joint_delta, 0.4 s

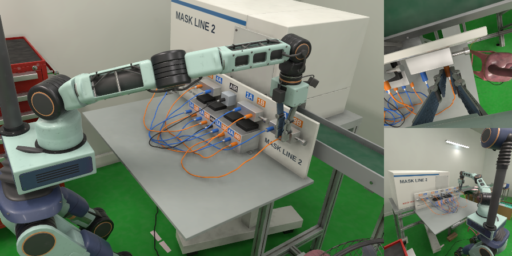R joints -131 -69 -108 41 -61 90 -12, 634 -322 156, 8 1 -100, 3 -100 -1, 12. Torso joints 295. Base. Camera -149 -991 696, 48 73 -48, 85 -53 5

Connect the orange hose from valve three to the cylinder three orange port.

R496499505496497474502488
